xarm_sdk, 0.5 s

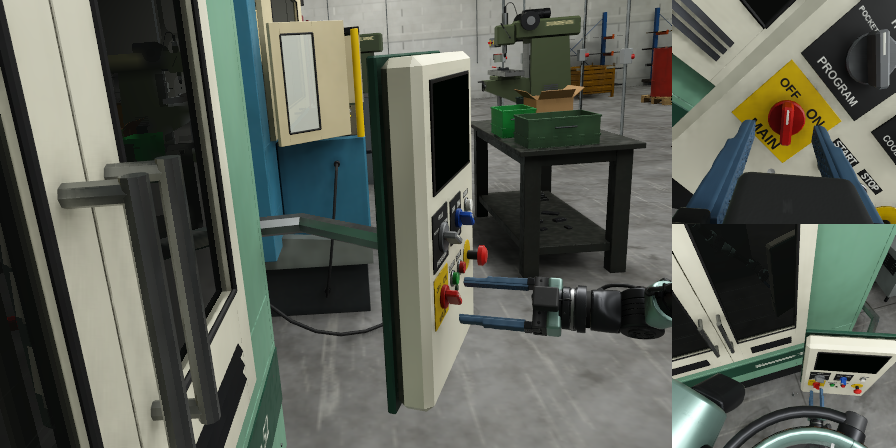R 522 -146 915, 91 40 -2, 30 -65 70, 52. Camera 35 562 1302, 72 -64 -28, -68 -73 -8
arm.set_servo_cartesian([522.5, -146.5, 915.3, 91.3, -45.7, 112.9])
arm.set_gripper_position(551)

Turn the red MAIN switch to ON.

arm.set_servo_cartesian([530.2, -144.6, 915.3, 90.2, -45.1, 113.0])
